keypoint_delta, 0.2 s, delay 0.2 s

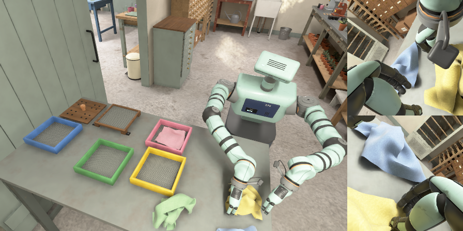R 286 845 415, 0 100 0, -49 0 -87, 17, tips 12 24 104, 17 54 105, 4 54 105. L 411 771 396, 0 100 0, 75 0 66, 31, tips 13 -18 105, 18 -61 106, 3 -61 105. Base. Camera 858, 3 63 77, 100 -4 0

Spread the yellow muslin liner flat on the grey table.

R500503500491500486507500516t501514496i500491498m500495499 L500500499t500500500i500500500m500499500 B500500500
